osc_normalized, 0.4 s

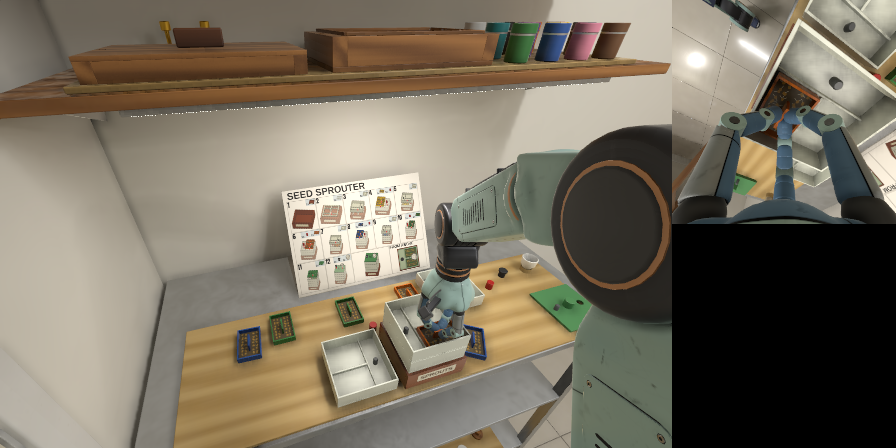R 391 -134 125, -7 -1 -100, 100 2 -7, 2, tips 0 -11 146, 6 5 144, -6 5 145. Base. Head -16 34. Camera 60 186 662, 80 -23 -56, -28 -96 0

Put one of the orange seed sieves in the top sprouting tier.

[-0.001, 0.000, -0.005, 0.000, 0.000, 0.000, 0.87, 0.000, -0.066, 0.021, 0.058, 0.044, 0.026, -0.064, 0.045, 0.027, 0.000, 0.000, 0.000, 0.000, 0.000]
